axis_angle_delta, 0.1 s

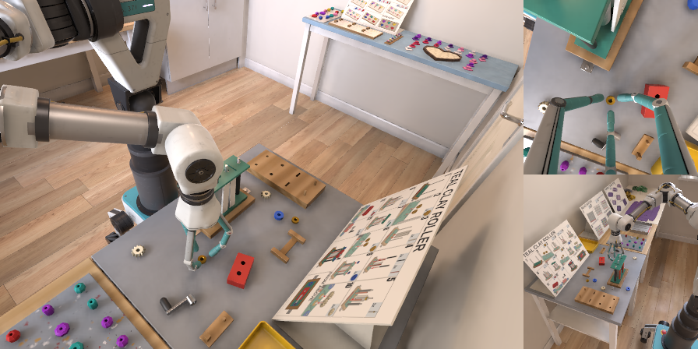R 545 -223 30, 0 0 -100, 100 -7 0, 31, tips 0 -22 200, 19 11 199, -19 11 199. Base. Camera 835 -450 637, -41 60 -69, 76 64 10

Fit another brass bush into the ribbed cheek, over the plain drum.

position: 0.0 -0.1 -1.6; rotation: 0.28 -0.64 -0.71 0.1; gripper: 3.1; thumb: 0.0 0.0 0.0; index: 0.0 0.0 0.0; middle: 0.0 -0.1 0.0
base: 0.0 0.0 0.0
